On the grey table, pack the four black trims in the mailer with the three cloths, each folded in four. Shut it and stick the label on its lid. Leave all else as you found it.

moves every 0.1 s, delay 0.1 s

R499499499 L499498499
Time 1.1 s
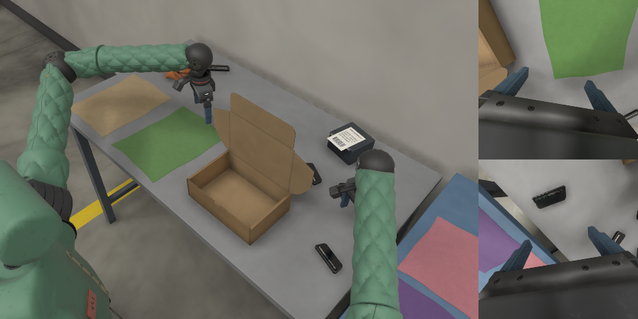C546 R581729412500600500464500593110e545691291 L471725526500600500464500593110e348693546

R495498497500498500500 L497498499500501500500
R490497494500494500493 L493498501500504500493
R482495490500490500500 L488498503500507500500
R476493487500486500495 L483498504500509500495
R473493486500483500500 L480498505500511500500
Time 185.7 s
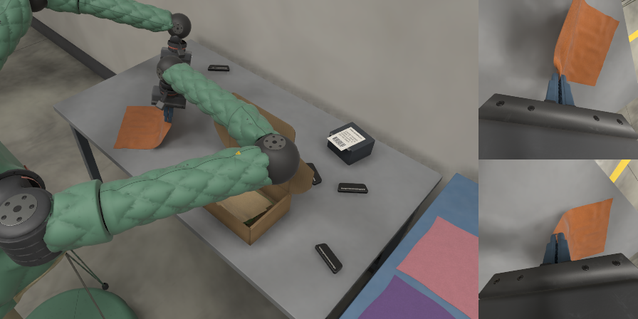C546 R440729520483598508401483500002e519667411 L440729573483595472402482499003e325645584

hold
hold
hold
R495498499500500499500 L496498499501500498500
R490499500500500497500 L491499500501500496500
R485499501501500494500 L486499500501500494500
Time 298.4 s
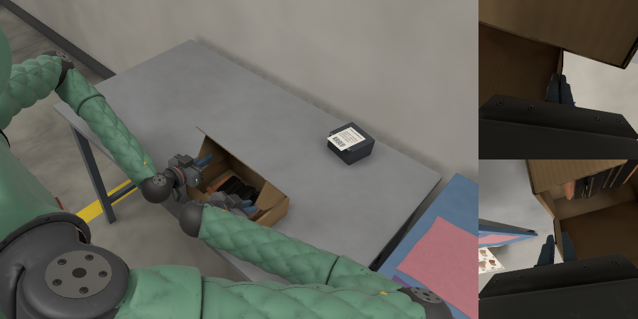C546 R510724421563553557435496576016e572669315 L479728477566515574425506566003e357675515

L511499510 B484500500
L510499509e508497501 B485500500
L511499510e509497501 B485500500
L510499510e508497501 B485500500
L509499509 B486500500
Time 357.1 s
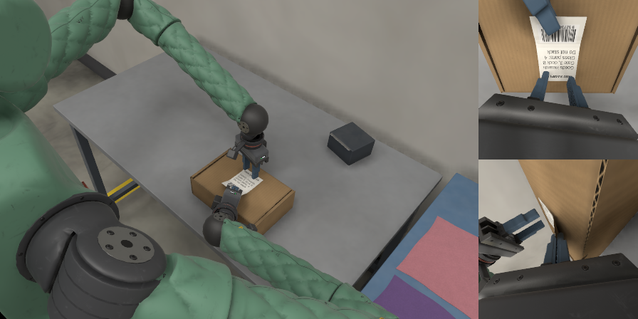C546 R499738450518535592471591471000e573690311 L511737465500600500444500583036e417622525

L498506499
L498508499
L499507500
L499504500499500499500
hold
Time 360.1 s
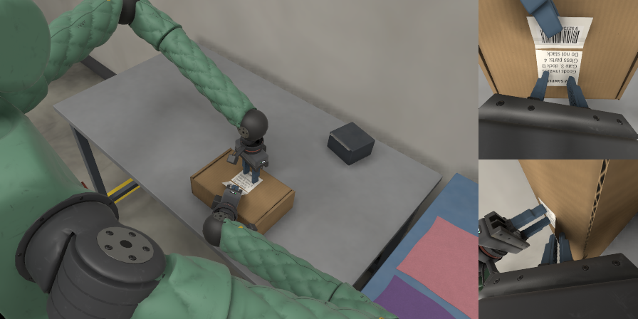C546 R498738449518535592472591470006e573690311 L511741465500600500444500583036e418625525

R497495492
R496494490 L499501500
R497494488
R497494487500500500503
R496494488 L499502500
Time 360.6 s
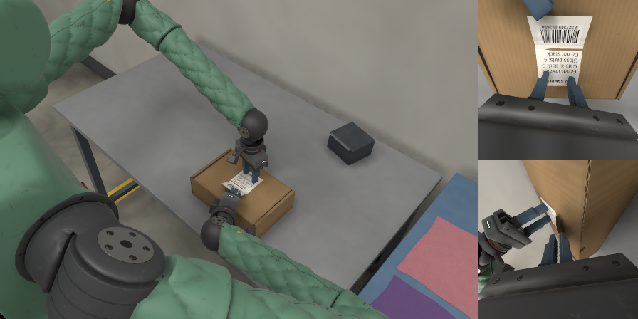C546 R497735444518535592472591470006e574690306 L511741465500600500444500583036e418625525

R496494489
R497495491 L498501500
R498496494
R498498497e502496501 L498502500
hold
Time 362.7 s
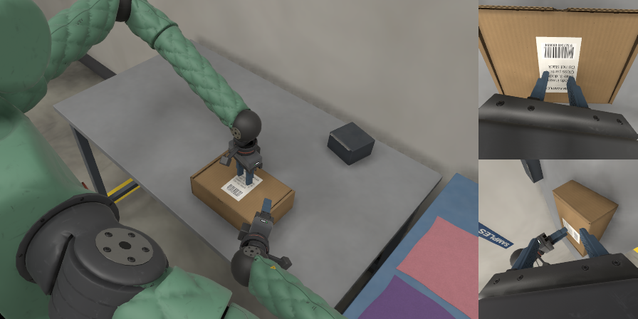C546 R519719411518535592471591471093e574661260 L506738459500600500444500583036e415624526

R520487480500500499507 L495505496
R517489484 L496505497
R512492489500500500500 L497504498
R505495495
L498500500
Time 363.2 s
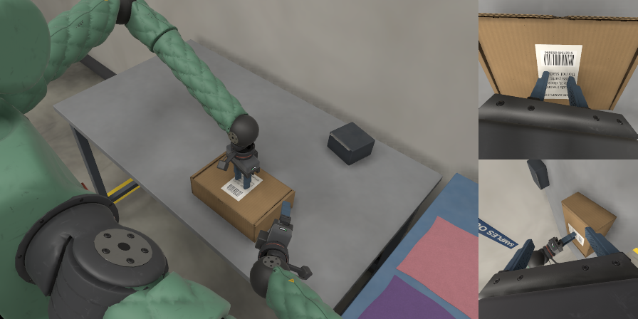C546 R528715404518535592471591471100e570652247 L504741458500600500444500583036e415626526

hold
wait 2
L498500499
L499501499
L499502500
L499502500
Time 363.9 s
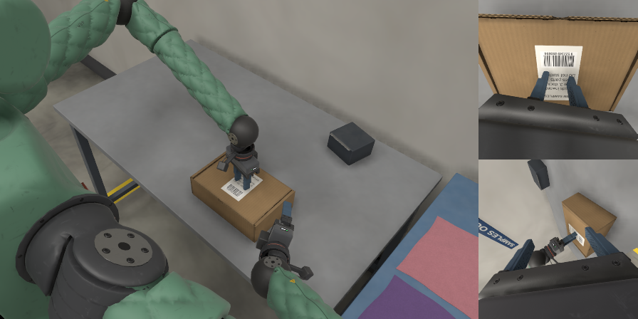C546 R528715404518535592471591471100e570652247 L504741458500600500444500583036e416626526

L498503500
hold
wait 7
L498500500
L498496500
L497491499
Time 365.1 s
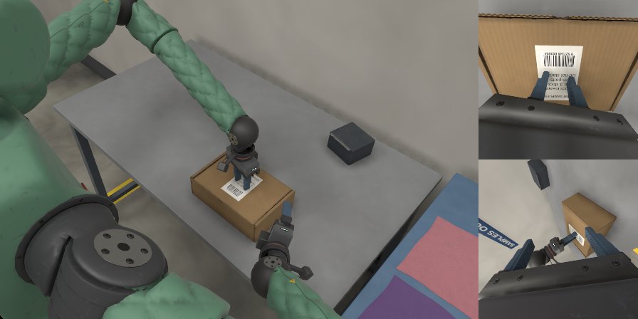C546 R528715404518535592471591471100e570652248 L504741458500600500444500583036e416626526

L495487498499500500500
L492490494
L490494491
L489497489
L489499490e503500499
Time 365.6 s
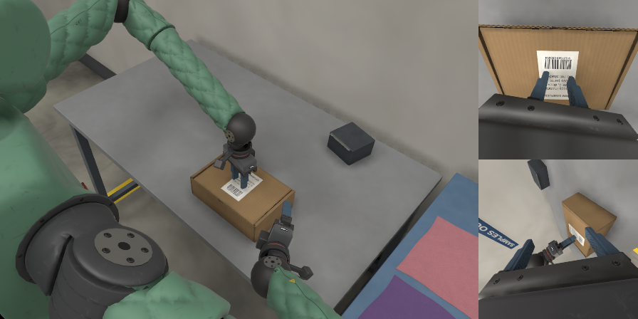C546 R528715404518535592472591471100e570652247 L501737455500600499444501583036e414625527

L490504491
L492507493
L494508496
L496506498
L497503498
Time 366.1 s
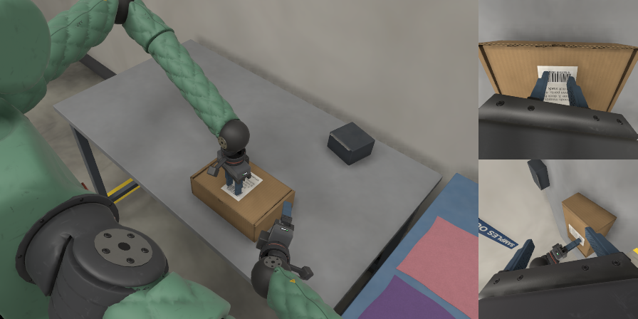C546 R528715404518535592471591471100e570652248 L497741451500600499444501583036e414627526

L498500499
hold
L499499500
hold
L499501500
L498502500
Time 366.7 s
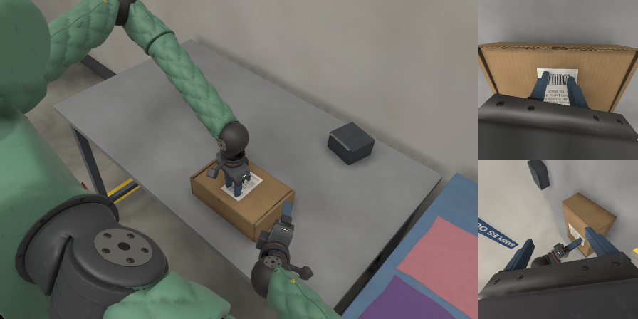C546 R528715404518535592471591471100e570652247 L497741451500600499444501583036e414627526

L498503500
hold
hold
hold
L498503500
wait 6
L498495500
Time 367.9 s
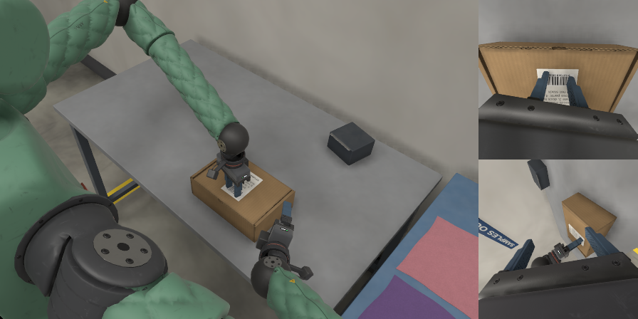C546 R528715404518535592471591471100e570652248 L497742451500600500444500583036e415627526

L498485500499501500507
L498473500
L496466501500501500518e494479502
L489466508500503500500
L482470515500505500509
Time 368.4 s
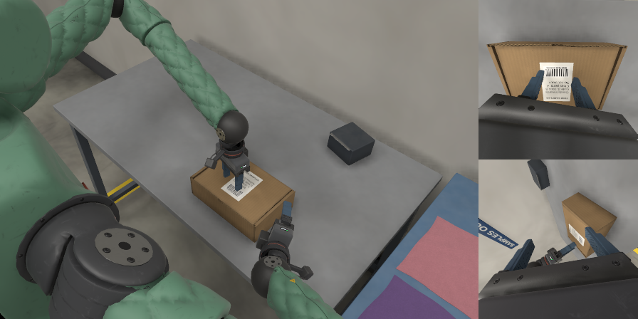C546 R528715404518535592471591471100e570652247 L496730452500600499445501584054e412621527

L476476519500505500500
L475481522500504500509
L473485523500503500500e465489507
L473486523500503500507e466489505
L473486524500504500500
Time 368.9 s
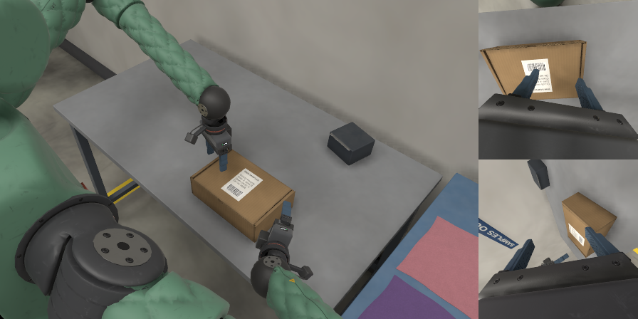C546 R528715404518535592472591471100e570652247 L482718464500600499453501588079e389611532

L472487523500504501506
L472488523500503501500
L472488524500503500506e462495501
L471489524501503500500e461495500
L471491523501503500506e464498498
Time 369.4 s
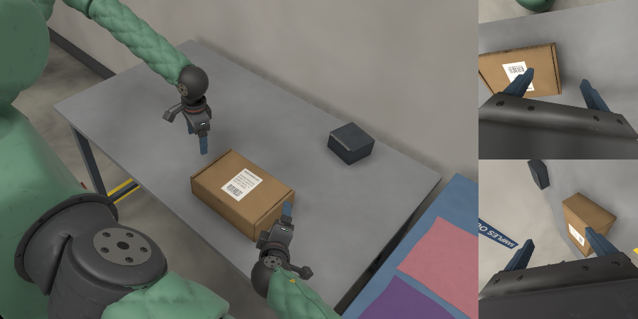C546 R528715404518535592472591471100e570652247 L467712477500600499459501591091e365608533

L471492523500503500500e462500497
L471492523500503500505e462501496
L471494524500503500500e462503495
L472495522500503500503
L477497518
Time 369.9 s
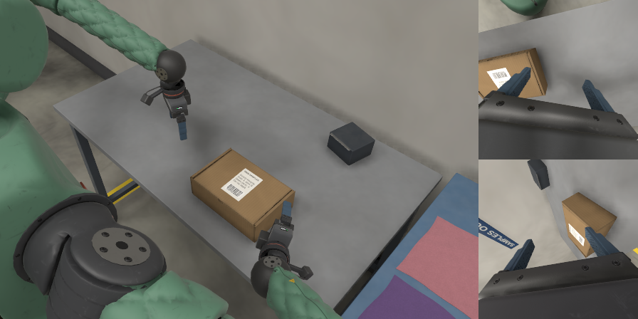C546 R528715404518535592472591471100e570651247 L452709490500600499464501593105e340609530

L484499513
L492499507500501501500
hold
hold
L499499499
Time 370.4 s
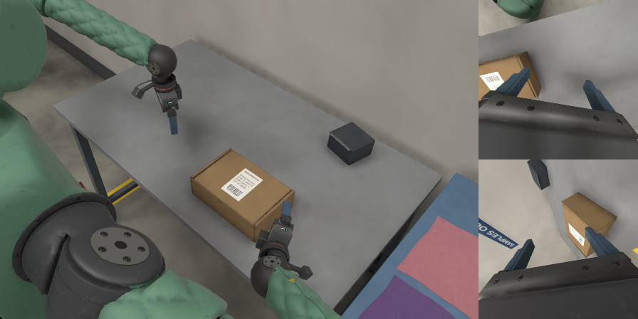C546 R528715404518535592472591471100e570651247 L447709494499600499466501594105e334610529

hold
hold
hold
hold
hold
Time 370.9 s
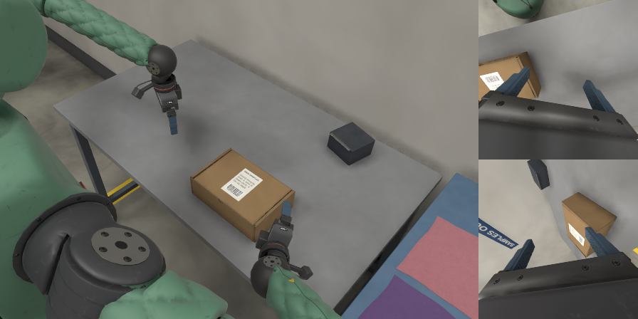C546 R528715404518535592472591471100e570651247 L447709494499600499465501594105e334610529

hold
hold
hold
hold
hold
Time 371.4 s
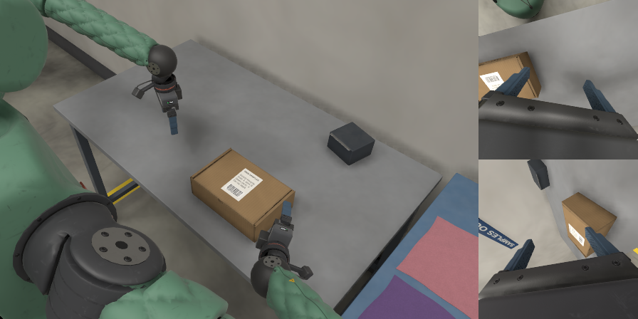C546 R528715404518535592472591471100e570651247 L447709494499600499466501594105e334610529

hold
hold
hold
hold
hold
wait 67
done
